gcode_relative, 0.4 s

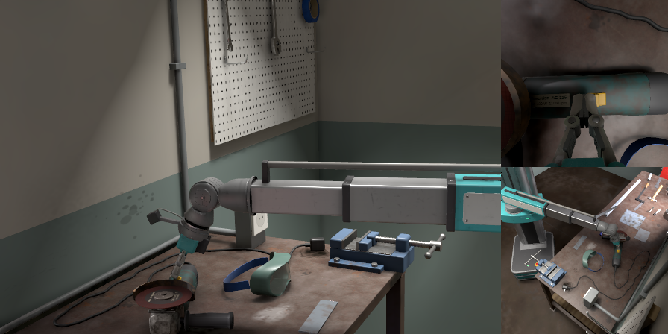R 520 782 86, 15 40 -91, 94 -35 0, 0. Camera -863 996 618, 94 -27 -21, -28 -96 -4

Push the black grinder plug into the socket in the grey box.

G91 G1 X0.2 Y0.2 Z39.8 A0.1 B0.0 C0.0 S0.0
